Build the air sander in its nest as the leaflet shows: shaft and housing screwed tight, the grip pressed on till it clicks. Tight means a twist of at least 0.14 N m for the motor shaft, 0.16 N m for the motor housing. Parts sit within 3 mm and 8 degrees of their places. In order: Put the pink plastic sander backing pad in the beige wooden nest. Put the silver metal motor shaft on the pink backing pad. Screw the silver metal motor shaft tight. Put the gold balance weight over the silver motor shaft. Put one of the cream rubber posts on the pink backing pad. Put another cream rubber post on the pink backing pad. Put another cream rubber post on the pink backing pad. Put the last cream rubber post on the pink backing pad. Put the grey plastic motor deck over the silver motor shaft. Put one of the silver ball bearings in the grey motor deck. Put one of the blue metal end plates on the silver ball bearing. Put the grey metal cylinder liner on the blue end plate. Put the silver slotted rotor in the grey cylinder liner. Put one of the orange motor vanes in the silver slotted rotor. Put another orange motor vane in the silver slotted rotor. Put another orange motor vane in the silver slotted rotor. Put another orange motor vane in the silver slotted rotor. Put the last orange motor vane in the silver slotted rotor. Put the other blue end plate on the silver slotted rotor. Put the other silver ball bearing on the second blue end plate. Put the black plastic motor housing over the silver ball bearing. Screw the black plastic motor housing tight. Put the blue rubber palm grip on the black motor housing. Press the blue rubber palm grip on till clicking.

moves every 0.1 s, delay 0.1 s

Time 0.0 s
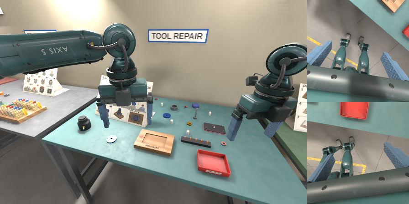C529 R575569317499600500599501513110e621502259 L486561320500600501599500512110e419516288 E493529

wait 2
R502500500500501500500
R505499500501504501500
R508499500501506501500
R510499500501509502500
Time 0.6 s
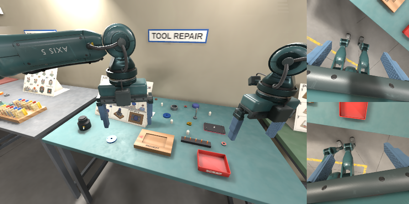C530 R576569317498600501600502509110e621503259 L486561320500600501599500512110e419516288 E493529

R513499500501511502500
R516500499501513503500e509508486
R517501498501515504500
R517502497501517505500
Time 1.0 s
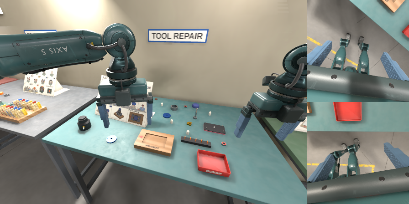C529 R582569317495600502600505493110e625506254 L486561320500600501599500512110e419516288 E493529

R518503497501518505500
R517506497500519506500
R515508497499519507500e512521487
R513510497498519508500e513525488
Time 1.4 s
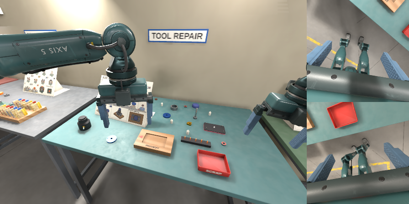C529 R588571316487599505593514467110e630513248 L486561320500600501599500512110e419516288 E493529

R510512498498520508500e513529490
R506514499497520509500e511530493
R501516499496519509500e510532496
R496517501495517509500e509533500
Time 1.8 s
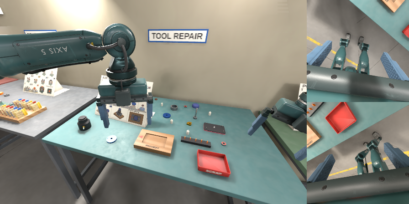C529 R592576315476597506578523442110e635524243 L486561320500600501599500512110e419516288 E493529

R491517503494516509500e507534506
R486517505493515509500e505534511
R482516506493513508500e503531515
R477515507492511507500e500528519
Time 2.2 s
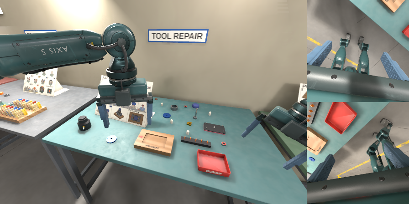C529 R587583316465594504560526424110e638538245 L486561320500600501599500512110e419516288 E493529

R474514508492510505500e498525523
R472512508492509503500e495521526 Le500501500
R471508509493507501500e495516528
R469505509493506500500e492511532
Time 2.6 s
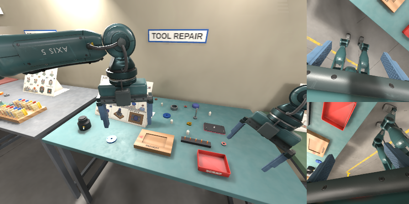C530 R577589319460592499548520414110e637548254 L486561320500600501599500512110e419516288 E493529

R470504509493506498500e491504532
R473503508494505496500e489500531
R475501507496505494500e488497530
R478500507497505492500e488493528
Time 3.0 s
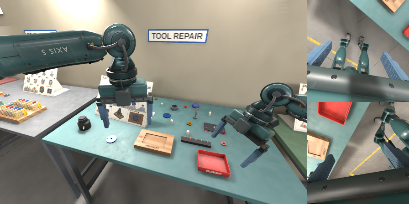C529 R565590323464593493541509409110e633551268 L486561320500600501599500512110e419516288 E493529

R481498507498505491500e487489527
R485497507499505491500e487485524 Le500499499
R488496506499505490500e487484521
R491495506500505490500e487481518
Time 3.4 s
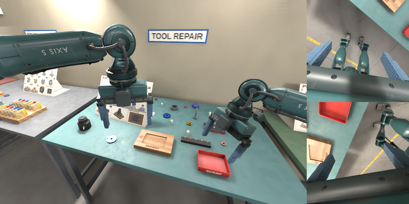C529 R558589326476597493535502406110e627547279 L486561320500600501599500512110e419516288 E493529

R493495506501505491500e488481515
R495495506502505491500e490484512
R497495505502505491500e491484510
R499496505502505492500e491484508
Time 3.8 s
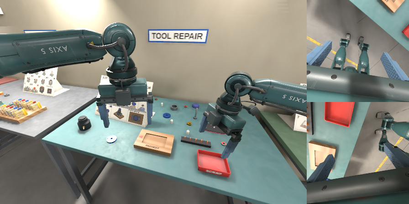C529 R555587328489599495528499404110e622540285 L486561320500600501599500512110e419516288 E493529

R500496505502504493500e494487505
R501496504502503495500e494489504
R501497502502503496500e495491503
R501497502
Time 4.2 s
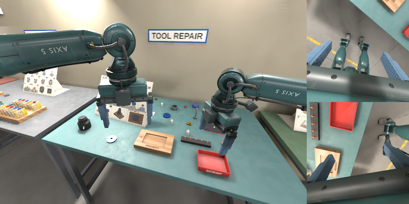C529 R555585330498600499522499402110e619534288 L486561320500600501599500512110e419516288 E493529

R500499501501501498500
hold
hold
hold
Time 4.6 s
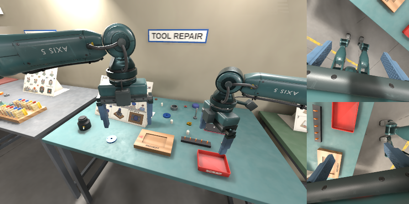C529 R555585330500600500521500402110e618532289 L486561320500600501599500512110e419516288 E493529

L500511500
L499524499
R500500500 L497538498
L494546496
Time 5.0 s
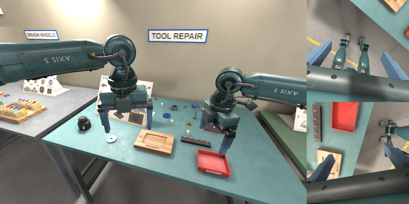C529 R555585330500600500521500402110e618532289 L486568320500600501599500512110e418518289 E493529

L490551492
L486552489
L480549485e479521495
L474544481e475517490
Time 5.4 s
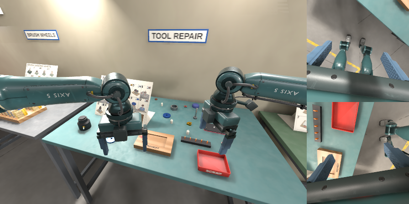C529 R555585330500600500521500402110e618533289 L482589317500600501599500512110e412528290 E493529

L468536477
L463529473499500500500
L459520470
L457512469
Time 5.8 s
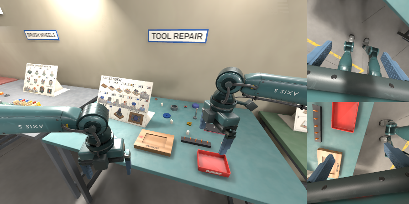C529 R555585330500600500521500402110e618533289 L468603307500600500599500512110e400535283 E493529

L457505469
L461500471
L469498477
L478498484
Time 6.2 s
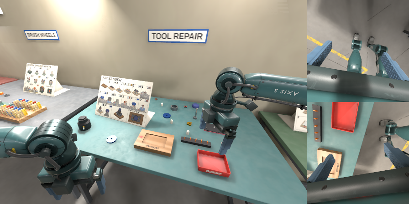C529 R555585330500600500521500402110e618533289 L453605296500600501599499512110e384538267 E493529

L488499492
hold
hold
hold
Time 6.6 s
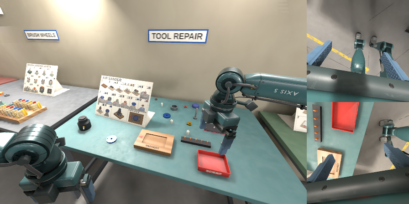C529 R555585330500600500521500402110e618533289 L447605291500600500599500512110e379539259 E493529

hold
B501500501
B506497507
B517491518
B529484531
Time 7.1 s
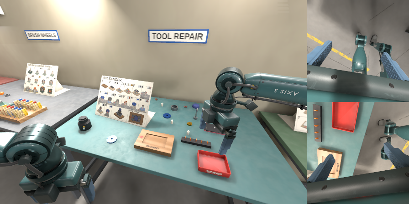C529 R555585330500600500521500402110e618533289 L447605291500600500599500512110e380539260 E493529

B541479542
B550476551
B556473557
B558472561
